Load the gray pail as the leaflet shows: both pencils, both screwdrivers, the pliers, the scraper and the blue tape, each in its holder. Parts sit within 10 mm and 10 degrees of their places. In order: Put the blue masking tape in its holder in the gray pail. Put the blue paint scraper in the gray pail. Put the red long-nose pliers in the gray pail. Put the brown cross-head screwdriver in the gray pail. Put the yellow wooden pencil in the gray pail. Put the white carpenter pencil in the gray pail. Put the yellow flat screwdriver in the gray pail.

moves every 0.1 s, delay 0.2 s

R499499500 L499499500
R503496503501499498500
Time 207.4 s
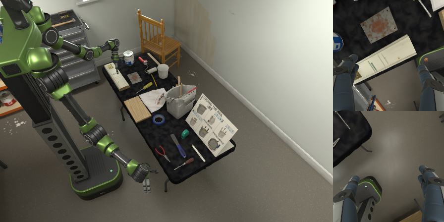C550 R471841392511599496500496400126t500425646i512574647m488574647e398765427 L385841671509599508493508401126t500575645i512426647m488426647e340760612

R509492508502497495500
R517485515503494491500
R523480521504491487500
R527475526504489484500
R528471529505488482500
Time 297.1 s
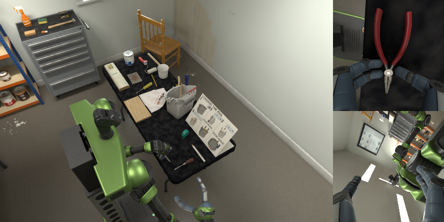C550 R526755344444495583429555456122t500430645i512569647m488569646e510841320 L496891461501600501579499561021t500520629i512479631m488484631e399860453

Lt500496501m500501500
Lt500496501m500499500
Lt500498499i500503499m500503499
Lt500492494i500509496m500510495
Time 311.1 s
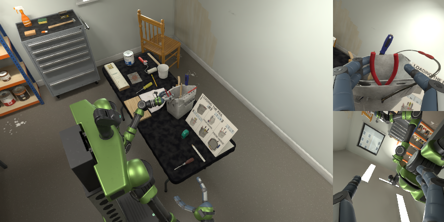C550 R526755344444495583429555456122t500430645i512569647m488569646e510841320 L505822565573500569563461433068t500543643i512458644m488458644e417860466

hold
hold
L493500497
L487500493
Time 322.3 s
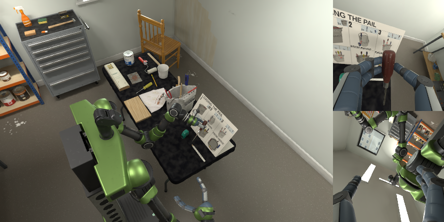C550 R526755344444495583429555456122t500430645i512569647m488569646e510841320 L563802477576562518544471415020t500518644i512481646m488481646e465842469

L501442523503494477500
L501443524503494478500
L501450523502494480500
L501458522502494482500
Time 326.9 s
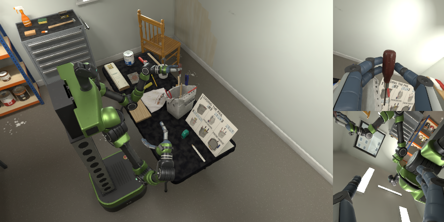C550 R482755424445495583429555456122t500430645i512569647m488569646e466841400 L523764573593516532536456418020t500519644i512481646m488481646e424838555

L497528541507491500500
L494533548508490501500
L492536551509489501500
L488538552509488501500
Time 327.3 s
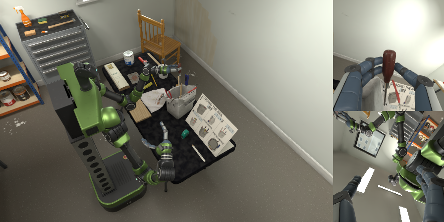C550 R482755424445495583429555456122t500430645i512569647m488569646e466841400 L522772584590514541543461418020t500519644i512481646m488481646e418842556

L486539551510488502500
L483539549510488502500
L482539548509489503500
L481537543508490503500
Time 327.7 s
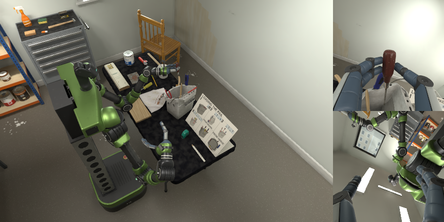C550 R482755424445495583429555456122t500430645i512569647m488569646e466841400 L519785602584510554554471421020t500519644i512481646m488481645e409848557

L482535536507491503500
L486532524506493502500
L490530513504495501500
L494526504
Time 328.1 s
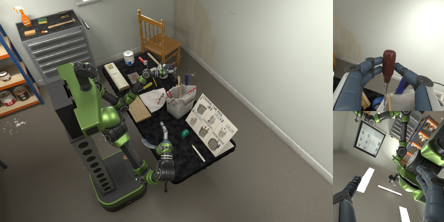C550 R482755424445495583429555456122t500430645i512569647m488569646e466841400 L513798616576507564564481426020t500519644i512481646m488481645e401851556

L497521500
L498514499
hold
hold
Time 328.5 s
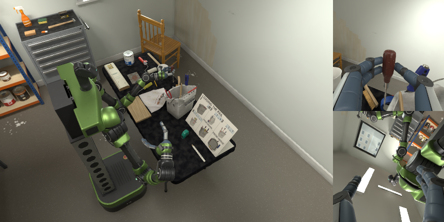C550 R482755424445495583429555456122t500430645i512569647m488569646e466841400 L511807618574506567567483427020t500519644i512481646m488481645e397854553

hold
L497502495500499501500
L495505491501497501500
L493507488
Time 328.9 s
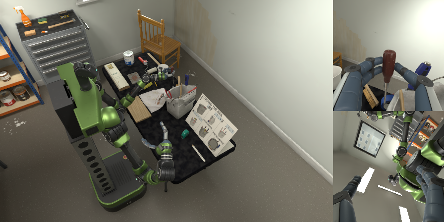C550 R482755424445495583429555456122t500430645i512569647m488569646e466841400 L511808618574506567567483427020t500519644i512481646m488481645e397854553

L493508490501497500500
L495507493
L498508496
L499508499
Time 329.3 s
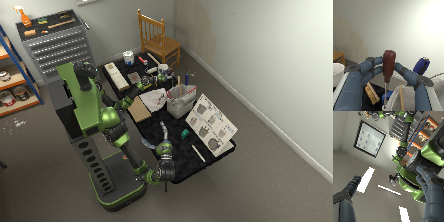C550 R482755424445495583429555456122t500430645i512569647m488569646e466841400 L509811614572506569569485430020t500519644i512481646m488481645e394855550

L499509499
L499508499
L499507499
L499507499
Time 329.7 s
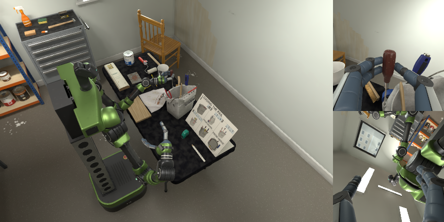C550 R482755424445495583429555456122t500430645i512569647m488569646e466841400 L509813614572506570569485430020t500519644i512481646m488481645e393856549

hold
hold
Lt500483494m500514495
hold
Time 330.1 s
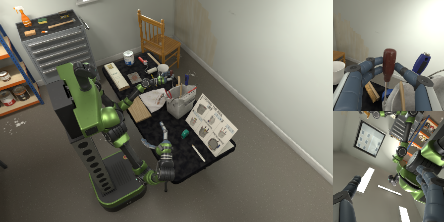C550 R481755424445495583429555456122t500430645i512569647m488569646e466841400 L509815613572505570570485430019t500520645i512482645m488483645e392856548

L499502500
L499496501
L499490503
L500484506
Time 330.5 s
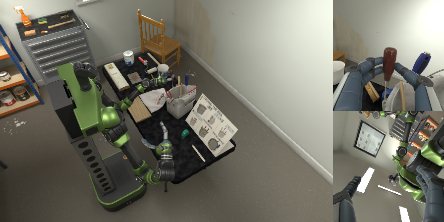C550 R481755424445495583429555457122t500430645i512569647m488569646e466841400 L509815613572506570569485430019t500520645i512482645m488483645e392856548

L501481509500501500500
L503484511500502500500
L504487511
L503493508500502500500
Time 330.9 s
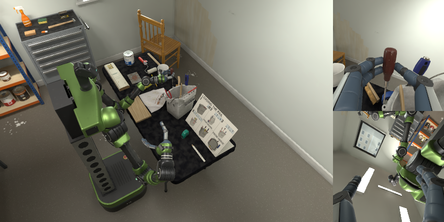C550 R482755424445495583429555457122t500430645i512569647m488569646e466841400 L510809616572506569569485429019t500519645i512482645m488483645e396855551

hold
hold
hold
L497504497499500499500
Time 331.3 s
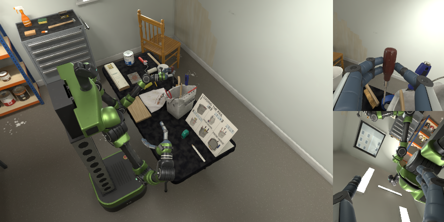C550 R482755424445495583429555456122t500430645i512569647m488569646e466841400 L511808618574506567568485428019t500519645i512482645m488483645e398854553

L496508494498500499500
L495512492498500499500
L496511492498499499500
L497510494
